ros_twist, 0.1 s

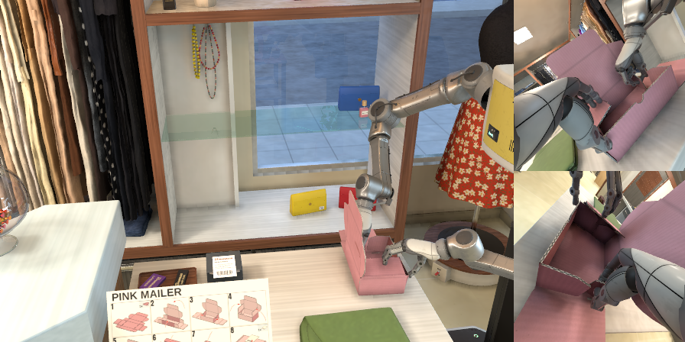R 518 -116 35, 14 -2 -99, 37 93 4, 0, tips 18 41 121, 20 54 122, 7 49 66, -11 47 60. L 448 71 91, 42 -20 -89, -79 41 -46, 74, tips 11 -6 134, 25 -97 136, 7 -96 135, -11 -96 132. Base. Camera 1058 1336 1118, -11 -89 -45, -99 13 -3

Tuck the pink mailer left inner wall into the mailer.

right_twist: {linear: {x: 0.000, y: 0.000, z: 0.000}, angular: {x: 0.00, y: 0.00, z: 0.00}}
right_gripper: {position: 0.000}
right_thumb: {thumb_x: 0.000, thumb_y: 0.000, thumb_z: 0.000}
right_index: {index_x: 0.000, index_y: 0.000, index_z: 0.000}
right_middle: {middle_x: 0.000, middle_y: 0.000, middle_z: 0.000}
right_ring: {ring_x: 0.000, ring_y: 0.000, ring_z: 0.000}
left_twist: {linear: {x: 0.006, y: -0.023, z: -0.022}, angular: {x: 0.17, y: 0.29, z: -0.60}}
left_gripper: {position: 0.069}
left_thumb: {thumb_x: -0.001, thumb_y: -0.041, thumb_z: -0.001}
left_index: {index_x: -0.014, index_y: 0.024, index_z: -0.002}
left_middle: {middle_x: 0.000, middle_y: 0.016, middle_z: 0.000}
left_ring: {ring_x: 0.000, ring_y: 0.036, ring_z: 0.000}
cmd_vel: {linear: {x: 0.000, y: 0.000}, angular: {z: 0.00}}
